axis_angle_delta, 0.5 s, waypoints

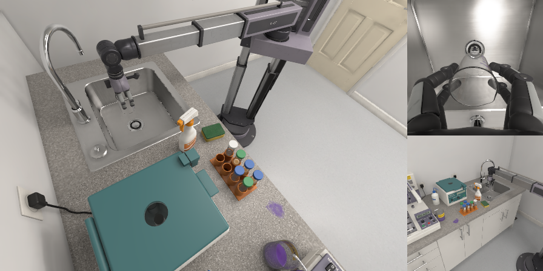R 708 -685 942, 0 0 -100, 72 70 0, 55, tips 19 -37 146, 18 33 146, -18 34 146, -18 -37 146. Camera 1258 -265 1622, -56 -2 -83, -20 97 11

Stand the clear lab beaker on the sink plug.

position: 0.0 0.0 -8.9; gripper: 4.0; thumb: 0.0 0.9 -0.1; index: 0.0 -1.5 -0.4; middle: 0.0 -1.5 -0.3; ring: 0.0 2.0 -0.4
